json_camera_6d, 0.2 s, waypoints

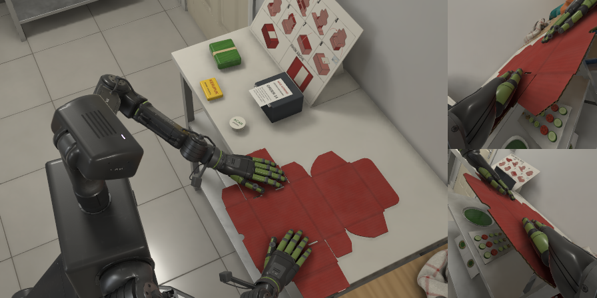R 151 320 1565, 19 27 95, 47 -87 15, 30, tips 55 104 74, 27 144 96, 5 154 101, -17 145 97, -40 123 85. L 82 119 1716, 38 61 69, -90 10 42, 30, tips 55 -104 74, 27 -143 97, 4 -154 101, -17 -145 98, -40 -123 85. Base. Camera 2244, -2 -60 -80
{"right": {"position": [0.151, 0.320, 1.565], "rotation": [-0.860, -0.419, 0.291, 0.474, -0.868, 0.148], "gripper": 0.030, "thumb": [0.055, 0.104, 0.074], "index": [0.027, 0.144, 0.096], "middle": [0.005, 0.154, 0.101], "ring": [-0.017, 0.145, 0.097], "little": [-0.040, 0.123, 0.085]}, "left": {"position": [0.082, 0.119, 1.716], "rotation": [-0.188, 0.786, -0.589, -0.904, 0.096, 0.417], "gripper": 0.030, "thumb": [0.055, -0.104, 0.074], "index": [0.027, -0.143, 0.097], "middle": [0.004, -0.154, 0.101], "ring": [-0.017, -0.145, 0.098], "little": [-0.040, -0.123, 0.085]}, "base": [0.000, 0.000, 0.000]}

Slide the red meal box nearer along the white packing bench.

{"right": {"position": [0.156, 0.326, 1.570], "rotation": [-0.859, -0.424, 0.287, 0.485, -0.854, 0.187], "gripper": 0.027, "thumb": [0.055, 0.104, 0.074], "index": [0.027, 0.144, 0.095], "middle": [0.006, 0.147, 0.109], "ring": [-0.015, 0.138, 0.105], "little": [-0.040, 0.122, 0.086]}, "left": {"position": [0.086, 0.122, 1.720], "rotation": [-0.195, 0.780, -0.594, -0.912, 0.079, 0.402], "gripper": 0.014, "thumb": [0.055, -0.104, 0.074], "index": [0.028, -0.141, 0.099], "middle": [0.004, -0.148, 0.107], "ring": [-0.017, -0.141, 0.100], "little": [-0.040, -0.123, 0.085]}, "base": [0.000, 0.000, 0.000]}
